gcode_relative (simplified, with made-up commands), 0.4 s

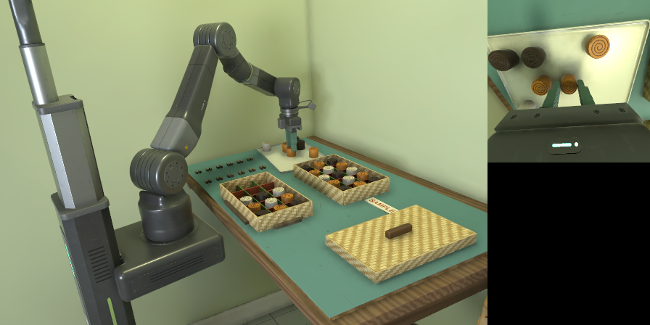R 644 169 52, 0 0 -100, -29 -96 0, 34. Base. Camera -274 -1042 554, 47 81 -34, 84 -53 -10

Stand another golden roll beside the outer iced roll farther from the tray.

G91 G1 X-1.0 Y-0.2 Z39.5 A0.0 B0.0 C0.0 S33.6
